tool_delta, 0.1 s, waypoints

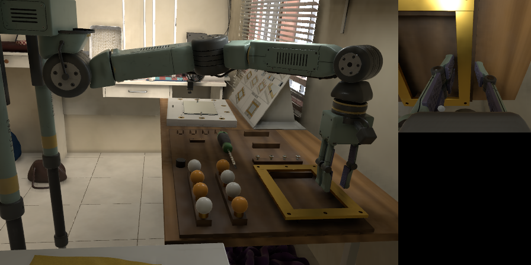R 306 320 649, 0 100 0, 99 0 11, 37. Base. Camera 366, 2 33 94, 100 -5 0

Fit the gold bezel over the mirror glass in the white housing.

R500500505500500499500 B499500500
